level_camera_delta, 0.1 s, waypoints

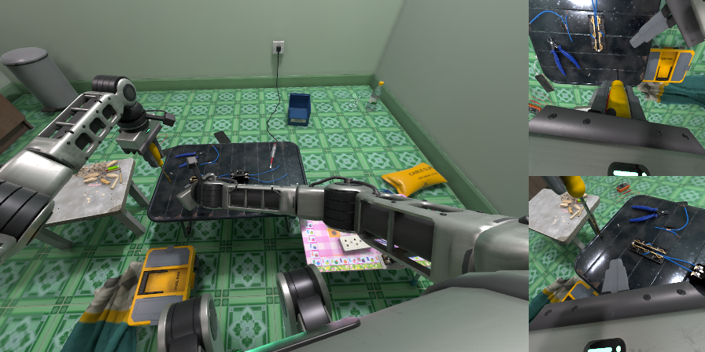R -239 520 379, -59 60 53, 67 0 75, 0. L -316 423 414, 0 100 2, -12 2 -99, 27. Base. Head -15 50. Camera 889, 0 77 64, 100 0 0

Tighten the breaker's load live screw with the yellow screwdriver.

R500500500499500500500 L500499500500500500473 B500500353
